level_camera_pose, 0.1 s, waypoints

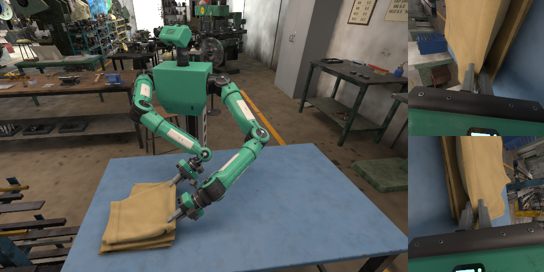R -157 698 670, -72 49 -49, -53 -85 -6, 9. L -137 699 487, -81 52 -27, 53 85 6, 7. Base. Camera 1564, -1 54 84, 100 1 0
R461675418428549451447415494009 L466675372419552473553585506007 B500500500

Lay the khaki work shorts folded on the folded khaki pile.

R461675418428549451447415494025 L466675372419552473553585506025
